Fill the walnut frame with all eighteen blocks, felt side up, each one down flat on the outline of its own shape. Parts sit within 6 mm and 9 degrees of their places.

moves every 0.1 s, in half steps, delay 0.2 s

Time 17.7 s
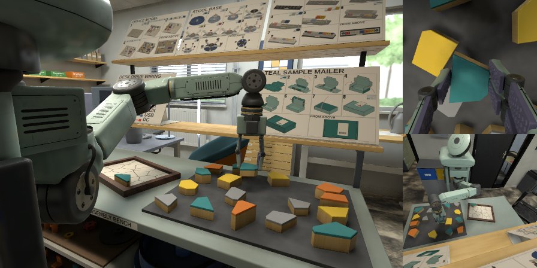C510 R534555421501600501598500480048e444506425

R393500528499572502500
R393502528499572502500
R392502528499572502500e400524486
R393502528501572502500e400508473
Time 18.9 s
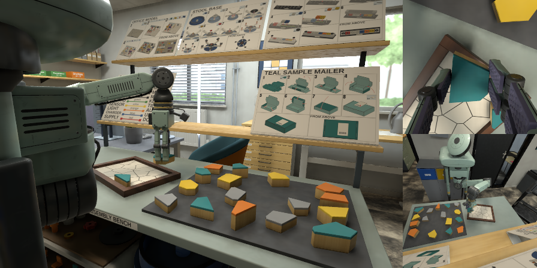C510 R466554438501600500481500402048e382516410

R401518525501564502500e448508445
R421532522501552502500e458516456
R444542517498538501500e471508465
R471540509501524502500e483502478
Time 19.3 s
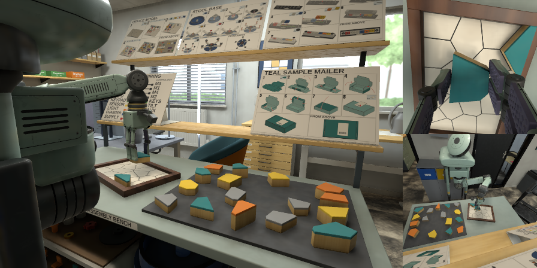C510 R443556444500600501436501423048e369517397

R490528501501512502500
R498518501
hold
R500502500
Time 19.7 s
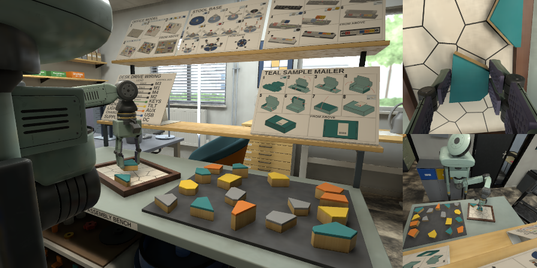C510 R436564446500600500422500438048e365519393

hold
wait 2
R502506499
R502510499499498498500
R502516499
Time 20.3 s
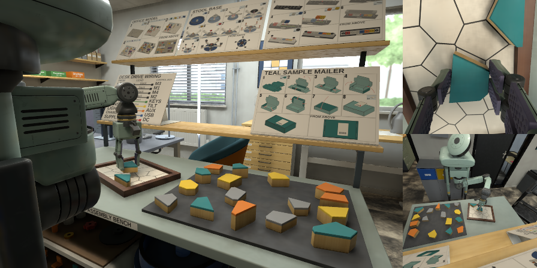C510 R435565446500600500422500438048e364520393

R500518500
R500514500
R500508500
R500504500
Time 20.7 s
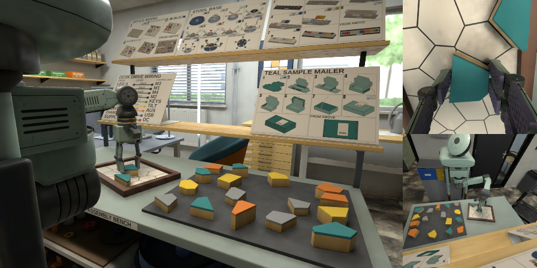C510 R436568446501600500422500437048e364521393

R500502500
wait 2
R500502500500500500510
R500502500500500500505
hold
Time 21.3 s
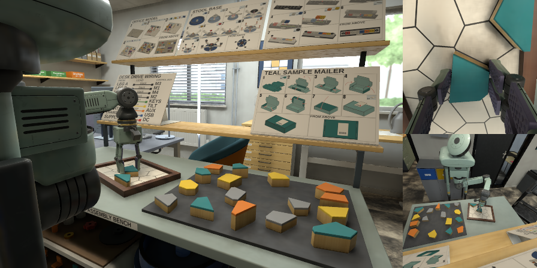C510 R436569446500600500422500437048e364522393

hold
R500492500
R500478500
R504466493502504499500
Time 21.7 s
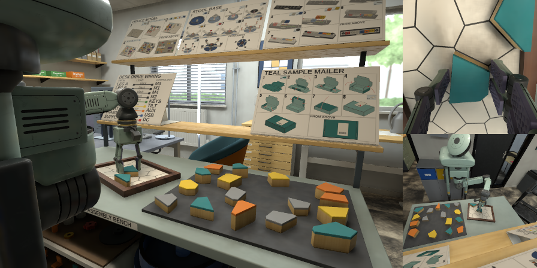C510 R436569446500600500422500437053e364522393

R517458478502508499500
R533462457500518500519
R548474436498532501500
R558486422500542500500
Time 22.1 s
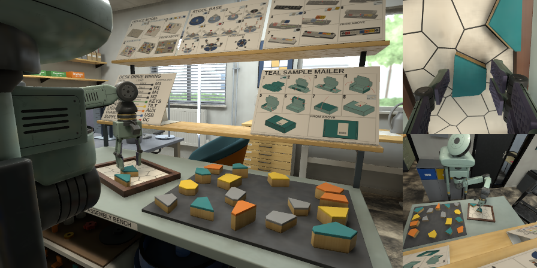C510 R437563444501600501420501440053e364519392

R561494419500546500500
R563500417498548501500
R561500419498546501500e526492530
R563500417500548500500e533490534
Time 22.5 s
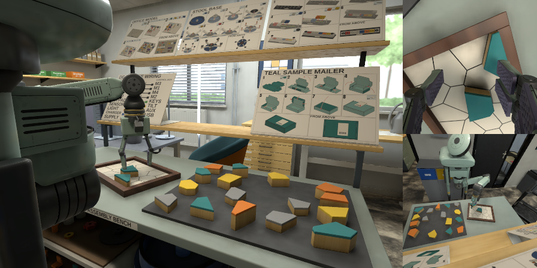C510 R449559428500600501407501464072e367517395

R562500415499548498500e541490538
R563504417498548499500e547492545
R563506417498548501500e557486550
R557510425498544501500
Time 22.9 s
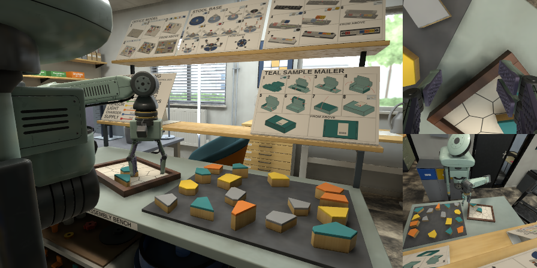C510 R462559410500600501400500499072e374515402

R546514438498536499500
R533520457498524499500
R517522480498510499500
R507520494
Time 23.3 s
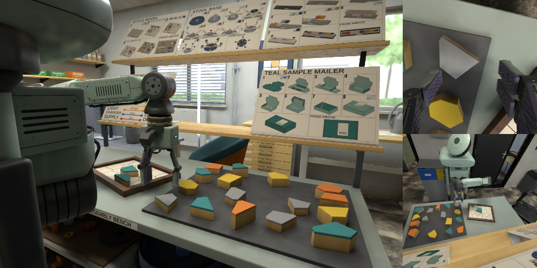C510 R474561394500600501405499531072e386512412

R502510499
hold
hold
R495502497
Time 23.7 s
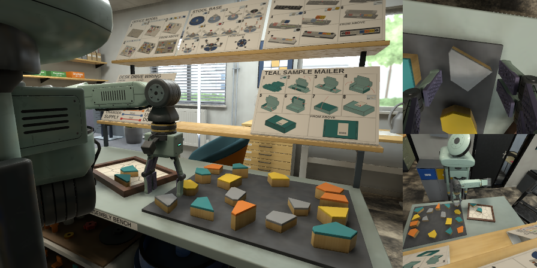C510 R476565392500600500406500535072e389513414

R493506496
R494514495
R499520498
R500520500
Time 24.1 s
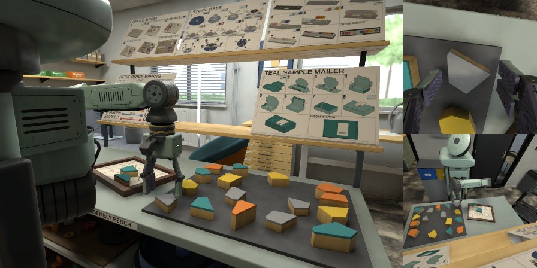C510 R475565391500600500406500535072e388514414

R500516500
R500512500
R500508500
hold
